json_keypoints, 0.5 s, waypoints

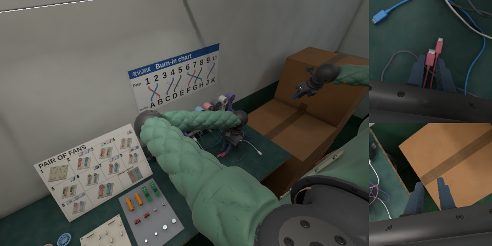R 482 -610 255, 44 -16 -88, -35 -94 0, 25. L 563 -167 34, -2 39 -92, 100 5 0, 21. Base. Camera 122 372 842, 64 -40 -66, -57 -82 -5
{"right": {"points": [428.8, -590.3, 360.8, 489.3, -588.6, 254.8, 473.7, -630.8, 254.7]}, "left": {"points": [565.9, -213.8, 144.6, 583.5, -165.6, 34.2, 542.5, -167.9, 34.3]}, "base": [0.0, 0.0, 0.000]}

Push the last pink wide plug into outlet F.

{"right": {"points": [428.8, -590.8, 360.6, 489.4, -589.0, 254.6, 473.8, -631.2, 254.5]}, "left": {"points": [566.1, -213.9, 131.4, 583.7, -166.1, 20.8, 542.8, -168.3, 21.0]}, "base": [0.0, 0.0, -0.001]}
